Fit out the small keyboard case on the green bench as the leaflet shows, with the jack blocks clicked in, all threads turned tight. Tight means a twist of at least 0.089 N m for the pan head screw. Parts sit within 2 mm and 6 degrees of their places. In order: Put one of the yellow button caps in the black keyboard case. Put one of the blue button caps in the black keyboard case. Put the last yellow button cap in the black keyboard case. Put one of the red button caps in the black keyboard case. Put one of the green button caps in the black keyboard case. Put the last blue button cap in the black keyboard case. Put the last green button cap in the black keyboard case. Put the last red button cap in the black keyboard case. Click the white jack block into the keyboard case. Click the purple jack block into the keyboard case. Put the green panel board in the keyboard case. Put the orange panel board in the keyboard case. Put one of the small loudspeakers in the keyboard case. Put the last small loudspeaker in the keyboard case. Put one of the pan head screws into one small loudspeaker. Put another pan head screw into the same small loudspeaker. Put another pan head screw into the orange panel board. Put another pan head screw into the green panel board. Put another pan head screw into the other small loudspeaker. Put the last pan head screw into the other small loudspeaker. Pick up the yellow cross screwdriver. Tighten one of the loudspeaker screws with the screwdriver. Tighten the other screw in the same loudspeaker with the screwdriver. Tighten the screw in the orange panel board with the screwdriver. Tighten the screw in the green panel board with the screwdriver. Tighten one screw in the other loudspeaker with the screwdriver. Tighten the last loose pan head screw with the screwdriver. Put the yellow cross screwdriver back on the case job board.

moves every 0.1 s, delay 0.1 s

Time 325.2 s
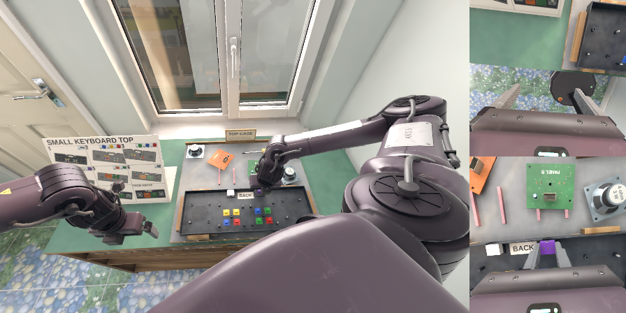C551 R524673339499598522600500504029e589566321 L422647287500600500600500505110e381542237 E467551

R500509499500499501500
R500508499
R500506498500500500500
R500504498
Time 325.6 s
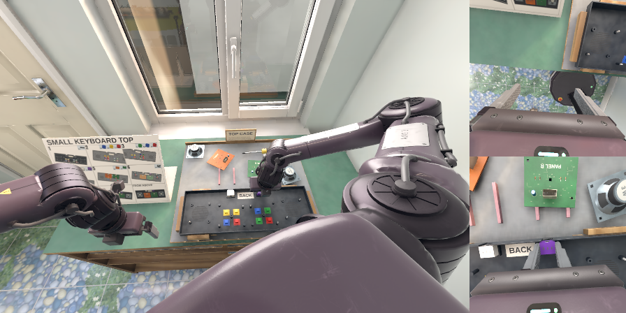C551 R524677339498598522600501505029e588567321 L422647287500600500600500505110e381542237 E467551

R500502499
R500502499
hold
hold
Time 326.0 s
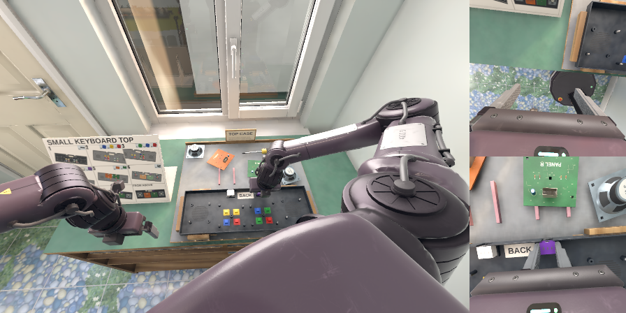C551 R524677340499598522600500505029e588567322 L422647287500600500600500505110e381542237 E467551

R500504499
R500506500
R500509500
R500511500
R500511500
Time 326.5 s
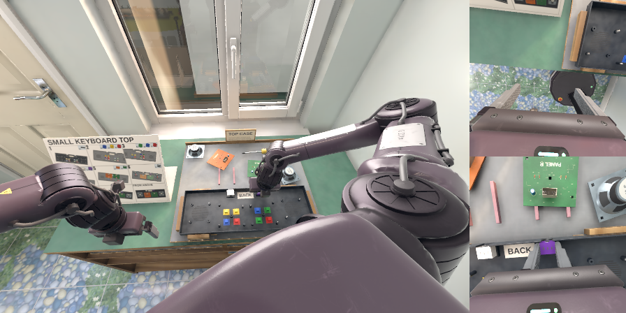C551 R524678341499598522600500505029e588568323 L422647288500600500600500505110e381542238 E467551

R500512500
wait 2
R500509500
R500506499
R500503499
